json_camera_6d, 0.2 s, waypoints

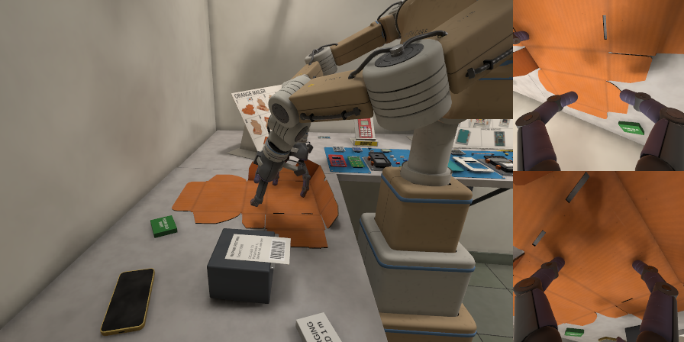R 103 50 916, -15 96 23, 68 27 -68, 100, tips 0 -58 146, 0 58 147. L -4 54 758, -31 64 70, -11 71 -70, 57, tips 0 37 136, 0 -37 137. Base. Camera 412, -1 -93 -38
{"right": {"position": [0.103, 0.050, 0.916], "rotation": [0.717, -0.052, 0.695, 0.681, 0.265, -0.683], "gripper": 0.100, "thumb": [0.000, -0.058, 0.146], "index": [0.000, 0.058, 0.147]}, "left": {"position": [-0.004, 0.054, 0.758], "rotation": [0.946, 0.289, 0.149, -0.107, 0.710, -0.696], "gripper": 0.057, "thumb": [0.000, 0.037, 0.136], "index": [0.000, -0.037, 0.137]}, "base": [0.000, 0.000, 0.000]}

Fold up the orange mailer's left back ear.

{"right": {"position": [0.104, 0.060, 0.922], "rotation": [0.723, -0.054, 0.688, 0.675, 0.266, -0.688], "gripper": 0.096, "thumb": [0.000, -0.056, 0.147], "index": [0.000, 0.057, 0.148]}, "left": {"position": [-0.006, 0.070, 0.742], "rotation": [0.945, 0.291, 0.145, -0.099, 0.682, -0.725], "gripper": 0.058, "thumb": [0.000, 0.038, 0.136], "index": [0.000, -0.037, 0.137]}, "base": [0.000, 0.000, 0.000]}
